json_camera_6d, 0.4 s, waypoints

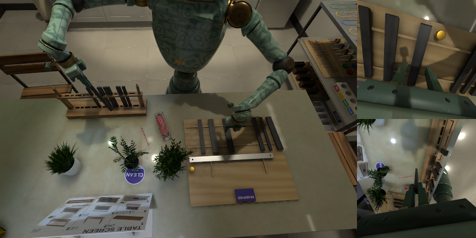R -418 -161 831, 20 54 82, -40 -72 57, 9. L 297 61 1026, -1 48 88, 100 -5 4, 45. Base. Camera 1013, 2 -48 -88
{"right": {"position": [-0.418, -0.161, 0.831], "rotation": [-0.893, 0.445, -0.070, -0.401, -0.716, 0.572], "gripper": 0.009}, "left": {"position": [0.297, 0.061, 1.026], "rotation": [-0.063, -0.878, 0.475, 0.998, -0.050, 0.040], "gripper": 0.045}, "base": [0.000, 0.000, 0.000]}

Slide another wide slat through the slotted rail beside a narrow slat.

{"right": {"position": [-0.578, -0.205, 0.808], "rotation": [-0.998, 0.055, -0.042, -0.068, -0.866, 0.496], "gripper": 0.000}, "left": {"position": [0.299, 0.063, 1.030], "rotation": [-0.063, -0.874, 0.481, 0.998, -0.052, 0.035], "gripper": 0.045}, "base": [0.000, 0.000, 0.000]}
